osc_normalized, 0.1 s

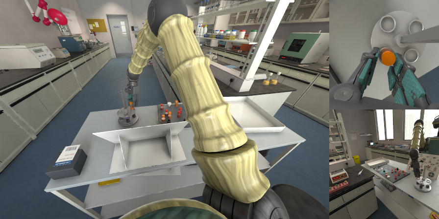R 837 -289 145, -5 20 -98, 96 27 0, 28. Base. Head -37 36. Camera 120 -53 608, 65 -49 -59, -60 -80 0

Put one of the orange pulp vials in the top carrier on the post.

[-0.001, 0.000, -0.023, 0.000, 0.000, 0.000, 0.78, 0.000, 0.000, 0.000, 0.000, 0.000]
